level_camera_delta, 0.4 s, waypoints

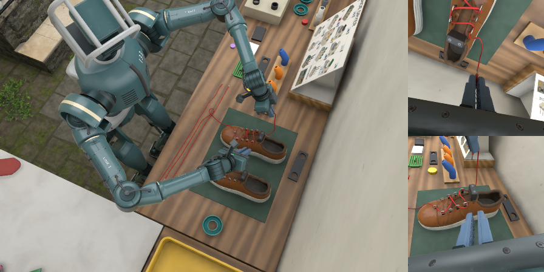R 138 1219 506, 60 57 57, 80 -34 -50, 8. L 240 1176 649, 41 90 -13, 24 3 97, 4. Base. Camera 1392, -2 90 43, 100 2 0

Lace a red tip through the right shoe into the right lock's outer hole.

R502496480510498502501 L476524458504503500496 B499500500
